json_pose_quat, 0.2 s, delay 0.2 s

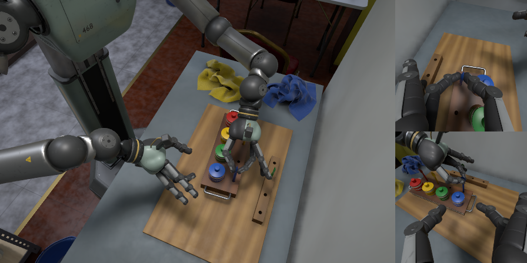R 526 -130 998, 60 57 -57, 70 -72 1, 59, tips 0 -39 145, 23 103 129, 0 38 147, -23 102 129. L 634 -35 943, 31 -70 -64, -92 -40 0, 0, tips 0 11 145, 23 -88 140, 0 -7 146, -23 -78 145. Base. Camera 751 -401 1664, -33 46 -83, 81 59 1
{"right": {"position": [0.526, -0.130, 0.998], "rotation": [0.169, -0.819, -0.335, -0.434], "gripper": 0.059, "thumb": [0.000, -0.039, 0.145], "index": [0.023, 0.103, 0.129], "middle": [0.000, 0.038, 0.147], "ring": [-0.023, 0.102, 0.129]}, "left": {"position": [0.634, -0.035, 0.943], "rotation": [0.232, 0.757, -0.497, 0.356], "gripper": 0.000, "thumb": [0.000, 0.011, 0.145], "index": [0.023, -0.088, 0.140], "middle": [0.000, -0.007, 0.146], "ring": [-0.023, -0.078, 0.145]}, "base": [0.000, 0.000, 0.000]}

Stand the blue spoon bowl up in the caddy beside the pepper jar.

{"right": {"position": [0.526, -0.129, 0.998], "gripper": 0.060, "thumb": [0.000, -0.040, 0.145], "middle": [0.000, 0.037, 0.147]}, "left": {"position": [0.634, -0.035, 0.925], "rotation": [0.232, 0.757, -0.496, 0.356], "thumb": [0.000, 0.003, 0.141], "index": [0.023, -0.089, 0.140], "middle": [0.000, 0.006, 0.141], "ring": [-0.023, -0.077, 0.145]}}
